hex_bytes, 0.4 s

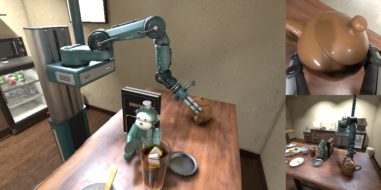R 261 406 653, 69 60 -39, -16 -40 -90, 106, tips 0 -63 122, 10 62 123, -10 58 124. Camera 463, 0 45 89, 100 0 0

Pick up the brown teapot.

8588357C37FA81C8001C9800800800800800800800800800
